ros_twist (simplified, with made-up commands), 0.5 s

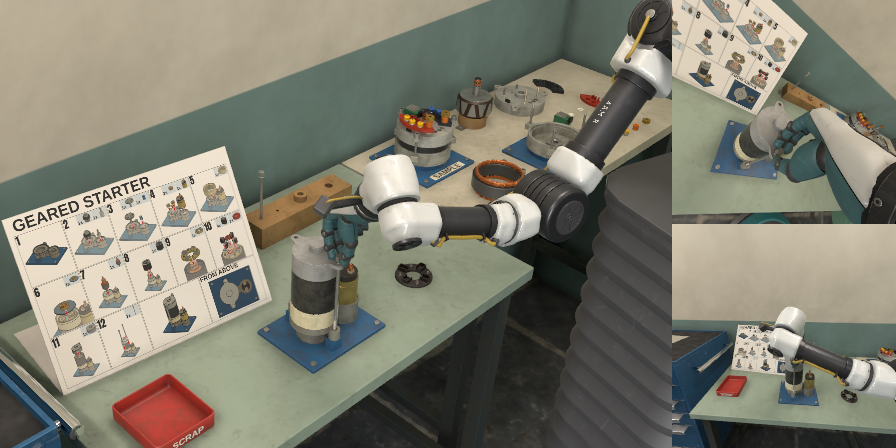R 523 -300 208, -1 0 -100, -3 -100 0, 10, tips 15 35 124, 24 60 126, 6 60 126, -10 42 59, -22 41 54. Base. Camera 1197 760 1107, -44 -71 -56, -86 50 5

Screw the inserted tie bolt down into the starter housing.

twist: {linear: {x: -0.003, y: -0.002, z: -0.001}, angular: {x: 0.02, y: 0.01, z: 1.63}}
gripper: {position: 0.015}
thumb: {thumb_x: 0.000, thumb_y: 0.000, thumb_z: 0.000}
index: {index_x: -0.002, index_y: 0.000, index_z: -0.002}
middle: {middle_x: 0.000, middle_y: 0.000, middle_z: 0.000}
ring: {ring_x: 0.000, ring_y: 0.000, ring_z: 0.006}
little: {little_x: -0.001, little_y: -0.002, little_z: 0.008}
cmd_vel: {linear: {x: 0.000, y: 0.000}, angular: {z: 0.000}}
